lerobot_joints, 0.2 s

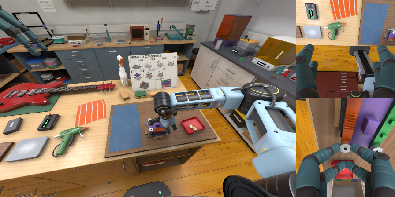R joints 87 43 -100 121 -104 97 -108, 386 -176 954, 4 -29 -96, 99 14 0, 15, tips 19 -16 131, 19 15 131, -19 6 127, -19 -5 127. L joints 153 30 -139 59 -42 111 -75, 476 304 1351, 0 0 -100, 0 -100 0, 112, tips 19 66 131, 19 -66 131, -19 -66 131, -19 66 131. Torso joints 746. Base. Head -10 45. Camera 133 -14 1449, 69 -12 -71, -17 -98 0
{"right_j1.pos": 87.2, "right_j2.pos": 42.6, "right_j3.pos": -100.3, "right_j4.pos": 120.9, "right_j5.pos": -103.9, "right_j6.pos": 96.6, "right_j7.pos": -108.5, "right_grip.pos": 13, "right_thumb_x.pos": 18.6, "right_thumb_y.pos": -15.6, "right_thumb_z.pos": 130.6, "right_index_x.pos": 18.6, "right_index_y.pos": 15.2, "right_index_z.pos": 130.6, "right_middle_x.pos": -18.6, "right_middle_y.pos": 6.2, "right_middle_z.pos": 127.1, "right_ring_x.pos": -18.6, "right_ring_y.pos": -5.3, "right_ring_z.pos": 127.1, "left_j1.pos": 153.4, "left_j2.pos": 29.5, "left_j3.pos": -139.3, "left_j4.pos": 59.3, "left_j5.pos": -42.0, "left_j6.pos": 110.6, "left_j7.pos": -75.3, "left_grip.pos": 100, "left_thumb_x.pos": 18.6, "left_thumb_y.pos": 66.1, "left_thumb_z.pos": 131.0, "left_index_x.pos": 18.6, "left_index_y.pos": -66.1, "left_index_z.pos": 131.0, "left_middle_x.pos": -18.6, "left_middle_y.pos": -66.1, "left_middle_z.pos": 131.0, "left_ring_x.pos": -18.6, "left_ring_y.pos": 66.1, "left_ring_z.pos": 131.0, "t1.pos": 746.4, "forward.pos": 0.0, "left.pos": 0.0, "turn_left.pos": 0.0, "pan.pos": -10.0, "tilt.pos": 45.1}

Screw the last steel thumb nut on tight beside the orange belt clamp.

{"right_j1.pos": 84.4, "right_j2.pos": 41.6, "right_j3.pos": -96.5, "right_j4.pos": 114.2, "right_j5.pos": -94.7, "right_j6.pos": 99.0, "right_j7.pos": -77.2, "right_grip.pos": 0, "right_thumb_x.pos": 18.7, "right_thumb_y.pos": -2.1, "right_thumb_z.pos": 125.3, "right_index_x.pos": 18.6, "right_index_y.pos": -4.1, "right_index_z.pos": 122.0, "right_middle_x.pos": -18.6, "right_middle_y.pos": -3.0, "right_middle_z.pos": 122.6, "right_ring_x.pos": -18.6, "right_ring_y.pos": 3.9, "right_ring_z.pos": 122.2, "left_j1.pos": 153.4, "left_j2.pos": 29.5, "left_j3.pos": -139.3, "left_j4.pos": 59.2, "left_j5.pos": -41.9, "left_j6.pos": 110.7, "left_j7.pos": -75.4, "left_grip.pos": 100, "left_thumb_x.pos": 18.6, "left_thumb_y.pos": 66.1, "left_thumb_z.pos": 131.0, "left_index_x.pos": 18.6, "left_index_y.pos": -66.1, "left_index_z.pos": 131.0, "left_middle_x.pos": -18.6, "left_middle_y.pos": -66.1, "left_middle_z.pos": 131.0, "left_ring_x.pos": -18.6, "left_ring_y.pos": 66.1, "left_ring_z.pos": 131.0, "t1.pos": 746.1, "forward.pos": 0.0, "left.pos": 0.0, "turn_left.pos": 0.0, "pan.pos": -10.0, "tilt.pos": 45.1}
